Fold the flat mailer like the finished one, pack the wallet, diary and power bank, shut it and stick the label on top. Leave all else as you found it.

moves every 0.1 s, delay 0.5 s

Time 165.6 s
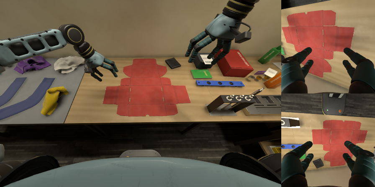C556 R558565334483599496402483494075t519456630i519546631m481546631r481454631e609520272 L455601347534594501406534498075t519544630i519454631m481454631r481546631e392541284 E499556

R518548507501502504500t500505498i500494498m500494498r500506498e508527501 L488514493t500494496i500508496m500508496r500492496
R519548504501502504500t500501499i500499498m500499498r500501498 L488514493t500488493i500518490m500518490r500482490e495502494
R521547501501503503500t500506497i500491496m500491496r500509496 L488514493t500498499i500502498m500502498r500498498
R522547499501503502500t500499500i500502500m500502500r500498500 L488514493t500503500i500496499m500496499r500504499
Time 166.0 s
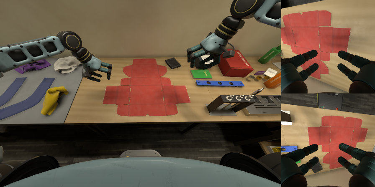C556 R562581341474596496404473494042t519472613i519530615m481530615r481470615e612528275 L451607346534594501406534498042t519528613i519470615m481470615r481530615e389544282 E499556

R523546497501503501500 L488514492t500507502i500490502m500490502r500510502
R522547496 L488517493
R516550500501502500500 L492529499t500502501
R508555505501501500500t500499500 L495544506i500498501r500502501
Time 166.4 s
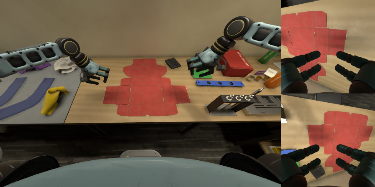C556 R568598344468595497405468495034t519475611i519525611m481525611r481475611e615537275 L447611344534594501406534499028t519522610i519479611m481479611r481521611e387545280 E499556

R502557508 L498553509
R500555508 L499555507e514519517
R500546505 L500547504
R499536502 L500537501
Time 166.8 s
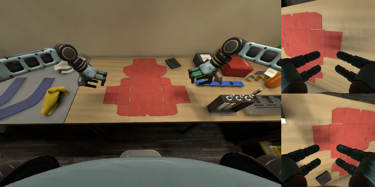C556 R575614344466594498406466498035t519474611i519526611m481526611r481474611e617544274 L443616342534594501406534499034t519525610i519475610m481475610r481525610e385547277 E499556

R499522500 L500523500
hold
hold
hold
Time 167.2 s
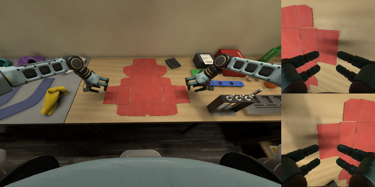C556 R577633346465594498406465499037t519473611i519527611m481527611r481473611e614550278 L442633344534594500406534498037t519526611i519474611m481474610r481526611e388553281 E499556

hold
hold
hold
R500498498
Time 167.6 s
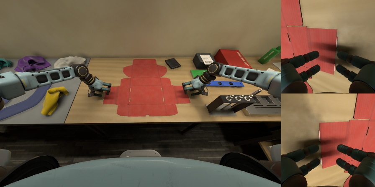C556 R577643347466594499406466499037t519473611i519527611m481527611r481473611e612555281 L442643345534594500406534499037t519526611i519474611m481474610r481526611e390557283 E499556

hold
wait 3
R499501499 L500501499
R499503499 L500503499
R499505499 L500505499
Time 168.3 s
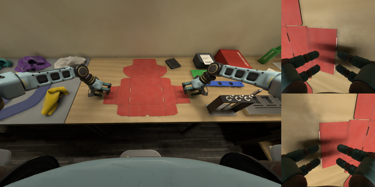C556 R577643347466594499406466499037t519473611i519527611m481527611r481473611e612555281 L442643345534594501406534498037t519526611i519474611m481474610r481526611e390557284 E499556

R499506500 L500506499
R499506499 L501506499
R499506499 L501506500
R499506499 L501506500
R499506499 L501506499
R499506499 L501506499
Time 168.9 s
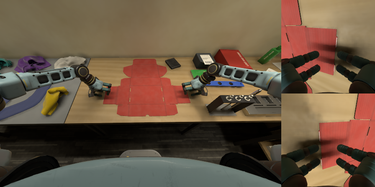C556 R577644347466594499406466499037t519473611i519527611m481527611r481473611e612555281 L442644345534594501406534498037t519526611i519474611m481474610r481526611e391558284 E499556

R499506499 L500506499
R500499499 L500499499
R499498499 Lt500501501
Rt500499501 L500498499
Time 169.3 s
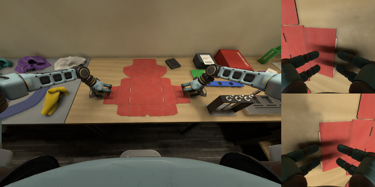C556 R577646347466594499406466499037t519473611i519527611m481527611r481473611e611556282 L442646345534594501406534499037t519526611i519474611m481474610r481526611e391559284 E499556

Rt500499501
Rr500499501
hold
hold
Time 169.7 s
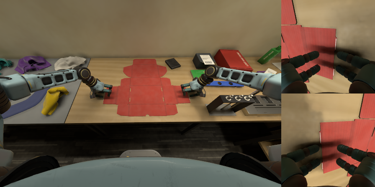C556 R577648347466594499406466499036t519474610i519527611m481527611r481474610e611557283 L442648345534594501406534499036t519525610i519474611m481474610r481526610e392560285 E499556

R497500499 L502500499
R495500499 L505499500
R493500500r500500499 L507499500
R493500500 L508499500
R492500500 L507500500
R493500500 L507500499
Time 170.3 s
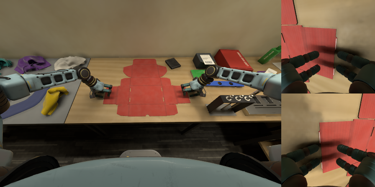C556 R577647347466594499406466499037t519473611i519527611m481527611r481473611e611557282 L442647345534594501406534499037t519527611i519474611m481474610r481526611e392559284 E499556

Rr500500501
R494501497 L503500497
R489501490 L497500490t500499499
R484501480t500501499 L491500481
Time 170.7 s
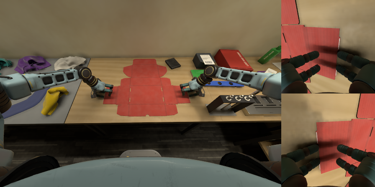C556 R575647347466594499406466499037t519473611i519527611m481527611r481474611e611557283 L444647345534594501406534498037t519527611i519474611m481474610r481526611e392559285 E499556

R478501470 L486500471r500499499
R475501465 L483500466
R475501465r500501499 L483500466
R478499470 L486499471
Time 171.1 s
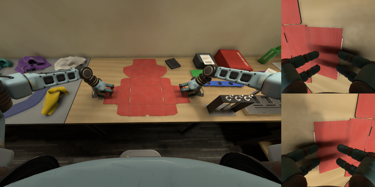C556 R574647347466594500406466499038t519473611i519527611m481527611r481473611e610557284 L445647345534594501406534498038t519527612i519474611m481474610r481527611e393559286 E499556

R484495480 L493494481
R490489490 L499489490t500498498e495494493
R493484496t500502498 L504484496r500498498e498492498
R493482498t500502499i500498499m500498499r500502499 L507482498
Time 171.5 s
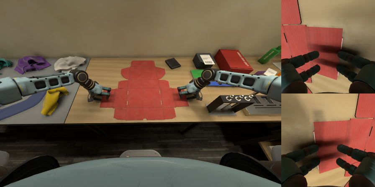C556 R569647340467594500406467499038t519473611i519527611m481527611r481473611e614555279 L440647338534594501406534499038t519527611i519474611m481474610r481527611e387558279 E499556

R491482498t500504498i500495498m500495498r500506498 L508482498
R490483499 L510483499t500498498r500498498
R489484499 L511484499t500498498
R488485499t500503499 L512485499
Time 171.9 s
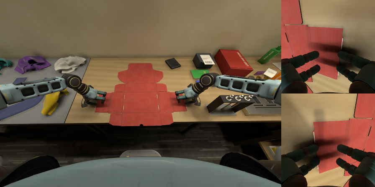C556 R565646332467594500406467499038t519472612i519527611m481527611r481473612e616554276 L436645331534594501406534499038t519528612i519474611m481474610r481527612e382557272 E499556

R486486499r500505499 L514486499
R485487499t500502500r500504499 L514487499
R484488499t500501500i500501501m500501501r500502500 L515488499
R484490498i500502501m500502501 L515489499t500500501r500501501
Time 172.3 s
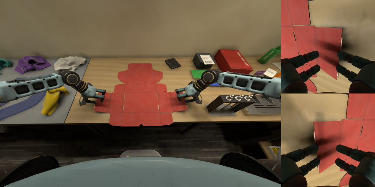C556 R563639332466594500406466499034t519473611i519523610m481523610r481473611e617552274 L437639331533594501406533499037t519527611i519474611m481474610r481526611e381554272 E499556

R483491498i500503501m500503501r500502500 L516490499
R484492498r500501500 L515492499
R488495499 L511495499t500501501r500501502
R494499499 L505499499500500499500
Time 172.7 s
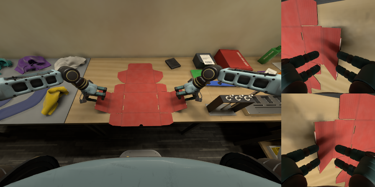C556 R560634333467594500406467499032t519474611i519522609m481522609r481474611e617551275 L440634331533594501406533499036t519525609i519474611m481474610r481525609e381553272 E499556

R503503499 L496502499r500502502
R511506499 L489505499t500501502
R516507499i500501501m500501501 L484506499t500501501
R515505504 L484505503
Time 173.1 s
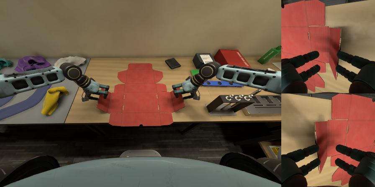C556 R555630332467594500406467499034t519474610i519524610m481524610r481474610e616549276 L445630331534594501406534499036t519526610i519474611m481474610r481525610e382552273 E499556

R505498520t500499501i500502501m500502501r500499501 L494499519r500499500e508498513
R491494538t500499500 L508495538r500499499e521496532
R476499550 L523499552
R466508554r500499500 L532507556
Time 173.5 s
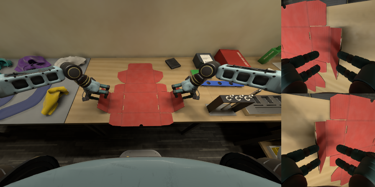C556 R556630332466594499406466498034t519474610i519525610m481525610r481474610e617550275 L444630331534594500406534499037t519526611i519474611m481474610r481527611e382552273 E499556

R460513553 L538513554
R462513548e449514541 L537513548
R473509532 L527509532
R486504516
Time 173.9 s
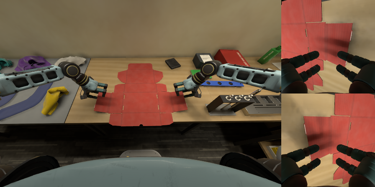C556 R558631338466594499406466498036t519474611i519526611m481526611r481474611e615550279 L442631336534594500406534499038t519527611i519474611m481474610r481527612e384552276 E499556

hold
R499499499
hold
hold
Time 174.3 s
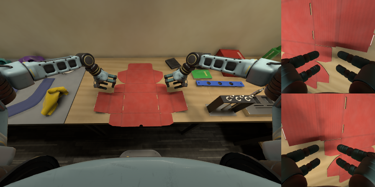C556 R546634355466594498406466499037t519474611i519526611m481526611r481473611e599554293 L453634354534594499406534498038t519527611i519474611m481474610r481526611e399555291 E499556

hold
hold
L500500500
hold
